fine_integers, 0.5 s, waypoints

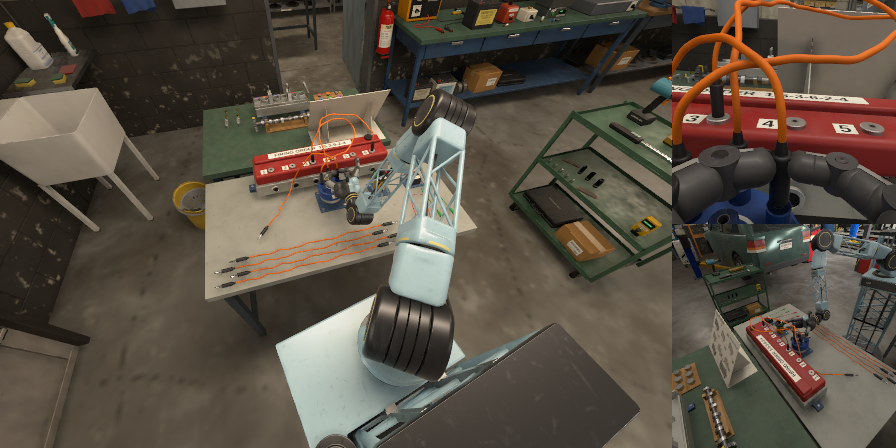R 798 -238 163, 99 -15 -4, -15 -99 1, 7, tips 0 -18 157, 30 94 176, 0 12 160, -30 95 176. Base. Camera 3 171 975, 53 -27 -81, -45 -89 0
79786,-23848,16334,21867,-1585,20976,679,0,-1800,15685,3034,9449,17644,0,1208,15981,-3034,9488,17621,0,0,0

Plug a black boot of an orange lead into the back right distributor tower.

79874,-23771,14716,21910,-1605,20947,0,0,41,14556,3034,9482,17587,0,-1772,13798,-3034,9523,17626,2,-1,1
